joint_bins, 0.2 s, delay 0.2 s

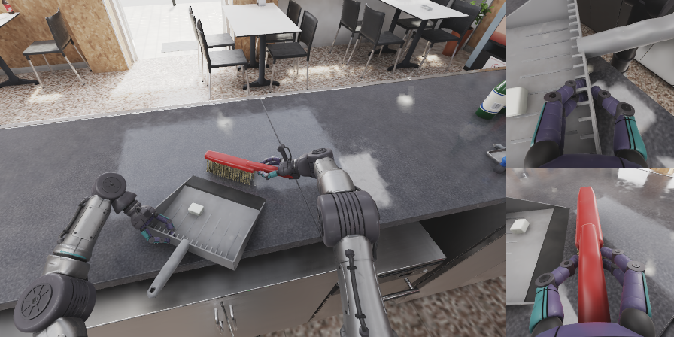R joints 124 4 -16 63 83 -64 -21, 515 -147 59, 50 73 -47, 83 -56 0, 20, tips 0 -15 96, 8 16 97, -8 16 97. L joints 88 30 106 53 -51 -109 -13, 371 120 33, -48 -59 -66, -69 71 -14, 1, tips 0 6 96, 8 -8 97, -8 -4 96. Torso joints 411. Camera 58 -17 570, 66 -15 -73, -21 -98 0

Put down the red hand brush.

128 128 128 128 128 128 128 129 128 122 128 128 133 128 128 133 128 128 128 128 127 128 128 128 79 128 135 128 128 121 128 128 121 129 128
